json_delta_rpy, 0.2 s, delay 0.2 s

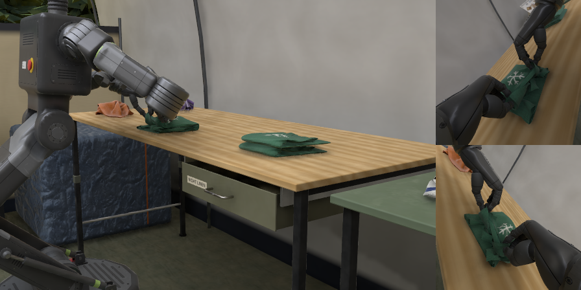R 371 -72 832, 24 19 -95, 75 59 31, 0, tips 16 43 122, 22 58 127, 4 45 121, -13 52 122, -29 56 110. L 370 69 832, 24 -19 -95, -75 58 -31, 0, tips 16 -46 123, 22 -57 125, 2 -54 126, -13 -52 122, -29 -55 110. Base. Camera -466 -1696 1062, 54 82 -18, 83 -55 0

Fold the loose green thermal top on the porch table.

{"right": {"grip": 0.45, "thumb": {"thumb_x": 0.5, "thumb_y": 1.2, "thumb_z": -0.1}, "index": {"index_x": -0.8, "index_y": 3.7, "index_z": -1.3}, "middle": {"middle_x": 1.4, "middle_y": 10.3, "middle_z": -0.3}, "ring": {"ring_x": -0.2, "ring_y": 2.2, "ring_z": -0.8}, "little": {"little_x": 1.1, "little_y": 4.2, "little_z": -0.3}}, "left": {"grip": 0.39, "thumb": {"thumb_x": 0.3, "thumb_y": -1.9, "thumb_z": -0.3}, "index": {"index_x": -0.6, "index_y": -1.8, "index_z": 0.1}, "middle": {"middle_x": 0.5, "middle_y": -0.4, "middle_z": -0.5}, "ring": {"ring_x": 0.4, "ring_y": -1.4, "ring_z": -0.3}, "little": {"little_x": 0.9, "little_y": -0.6, "little_z": -0.5}}}
